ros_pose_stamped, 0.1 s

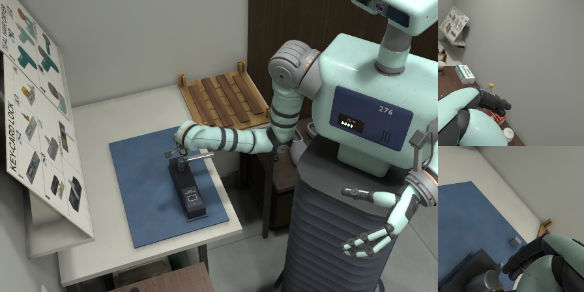R 157 -531 121, 0 0 -100, -61 -79 0, 22, tips 12 22 104, 16 56 106, 3 57 105. L 481 96 619, 33 -87 -37, -89 -42 19, 81, tips 13 10 103, 18 -89 104, 3 -89 105. Base. Camera 965 190 1261, -57 -41 -72, -56 83 -3
right_pose: {position: {x: 0.1567, y: -0.5312, z: 0.1212}, orientation: {x: 0.947, y: -0.320, z: -0.002, w: 0.000}}
right_gripper: {position: 0.0224}
right_thumb: {thumb_x: 0.0115, thumb_y: 0.0216, thumb_z: 0.1042}
right_index: {index_x: 0.0161, index_y: 0.0564, index_z: 0.1056}
right_middle: {middle_x: 0.0034, middle_y: 0.0568, middle_z: 0.1054}
left_pose: {position: {x: 0.4813, y: 0.0956, z: 0.6187}, orientation: {x: 0.726, y: -0.399, z: 0.425, w: 0.365}}
left_gripper: {position: 0.0806}
left_thumb: {thumb_x: 0.0127, thumb_y: 0.0103, thumb_z: 0.1033}
left_index: {index_x: 0.0178, index_y: -0.0890, index_z: 0.1043}
left_middle: {middle_x: 0.0034, middle_y: -0.0895, middle_z: 0.1053}
base: {forward: 0.0000, left: 0.0000, turn_left: 0.000}

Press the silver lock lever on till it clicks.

right_pose: {position: {x: 0.1583, y: -0.5323, z: 0.1212}, orientation: {x: 0.947, y: -0.320, z: -0.002, w: 0.000}}
right_gripper: {position: 0.0137}
right_thumb: {thumb_x: 0.0125, thumb_y: 0.0261, thumb_z: 0.1051}
right_index: {index_x: 0.0178, index_y: 0.0507, index_z: 0.1056}
right_middle: {middle_x: 0.0033, middle_y: 0.0522, middle_z: 0.1054}
left_pose: {position: {x: 0.4819, y: 0.0951, z: 0.6185}, orientation: {x: 0.726, y: -0.399, z: 0.425, w: 0.364}}
base: {forward: -0.0001, left: 0.0000, turn_left: 0.000}
